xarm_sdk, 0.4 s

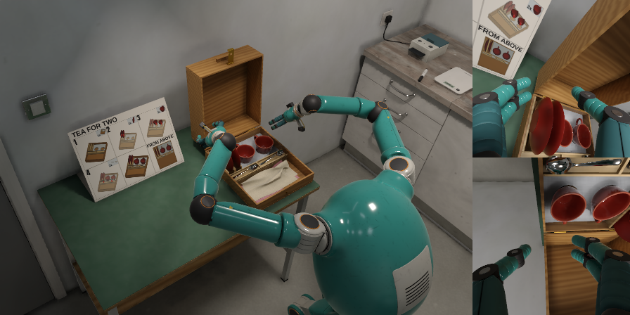R 634 -141 179, 61 8 -79, -7 100 4, 59, tips 0 -39 145, 12 38 146, -12 38 147. L 689 194 243, 83 -24 -51, 8 -85 52, 60, tips 0 39 146, 12 -38 147, -12 -37 146. Base. Camera -434 960 1446, 55 -45 -70, -59 -80 5
right.set_servo_cartesian([634.5, -140.8, 178.6, 177.0, 37.6, -177.7])
right.set_gripper_position(400)
right.move_thumb(0.0, -38.8, 145.2)
right.move_index(11.5, 37.8, 146.4)
right.move_middle(-11.5, 37.7, 146.6)
left.set_servo_cartesian([688.7, 194.4, 242.5, 134.8, -43.3, 39.8])
left.set_gripper_position(401)
left.move_thumb(0.0, 38.9, 145.6)
left.move_index(11.5, -37.9, 146.7)
left.move_middle(-11.5, -37.4, 146.3)
base.move(0.0, 0.0, 0.0)

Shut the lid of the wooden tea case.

right.set_servo_cartesian([664.0, -153.8, 194.8, 154.4, 39.3, -208.2])
right.set_gripper_position(403)
right.move_thumb(0.0, -39.1, 145.3)
right.move_index(11.5, 38.2, 146.5)
right.move_middle(-11.5, 38.0, 146.6)
left.set_servo_cartesian([758.6, 216.8, 273.3, 131.7, -55.8, 28.9])
left.set_gripper_position(404)
left.move_thumb(0.0, 39.1, 145.6)
left.move_middle(-11.5, -37.7, 146.3)
base.move(0.0, 0.1, 0.0)
